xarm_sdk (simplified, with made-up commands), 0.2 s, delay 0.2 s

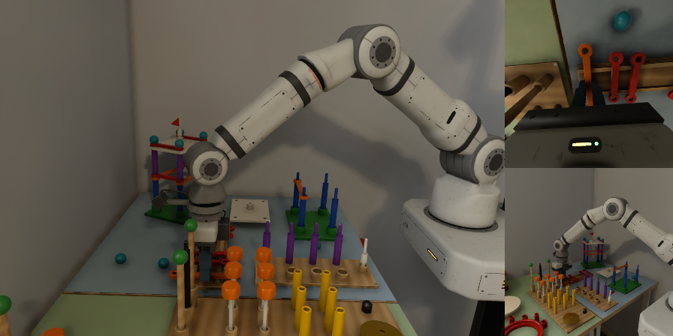R 669 219 21, 0 0 -100, 2 -100 0, 11. Camera 585 856 433, 0 -96 -29, -100 -1 4
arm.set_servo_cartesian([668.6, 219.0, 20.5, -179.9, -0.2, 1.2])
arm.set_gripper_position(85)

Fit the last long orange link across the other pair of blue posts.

arm.set_servo_cartesian([665.5, 215.7, 44.3, -179.9, -0.1, 0.7])
arm.set_gripper_position(0)
